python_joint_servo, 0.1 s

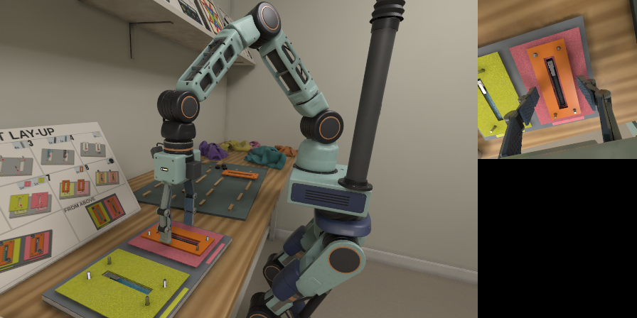R joints -30 37 30 103 -25 45 76, 327 395 57, 0 1 -100, -7 -100 -1, 78. Torso joints 335. Base. Camera 47 845 359, 29 -93 -24, -95 -31 6
arm.servo_j([-0.523, 0.651, 0.523, 1.804, -0.429, 0.794, 1.334])
arm.gripper.move(0.078)
torso.move(0.335)
base.move(0.000, 0.000, 0.000)

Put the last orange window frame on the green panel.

arm.servo_j([-0.456, 0.567, 0.558, 1.848, -0.387, 0.830, 1.263])
